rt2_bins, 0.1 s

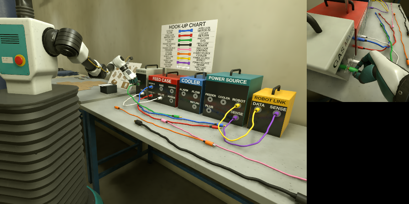R 661 -333 122, 50 -18 -85, -62 -75 -21, 1, tips 17 36 124, 16 59 126, 7 45 63, -10 43 55, -22 42 51. Base. Camera -732 -669 377, 95 13 -28, 14 -99 3

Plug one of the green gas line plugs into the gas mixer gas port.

0 129 127 129 128 128 128 255 128 128 128 128 128 128 128 128 128 128 128 128 128 128 128 128 128 128
